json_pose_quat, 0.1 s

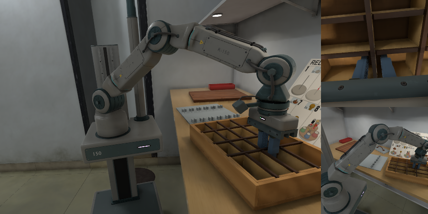R 528 433 40, 0 0 -100, -100 -2 0, 21. Base. Camera 900 85 313, -95 17 -27, 20 98 -6
{"arm": {"position": [0.528, 0.433, 0.040], "rotation": [0.000, 0.715, -0.699, 0.000], "gripper": 0.021}, "base": [0.000, 0.000, 0.000]}

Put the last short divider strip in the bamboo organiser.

{"arm": {"position": [0.529, 0.433, 0.045], "rotation": [0.000, 0.715, -0.699, -0.001]}}
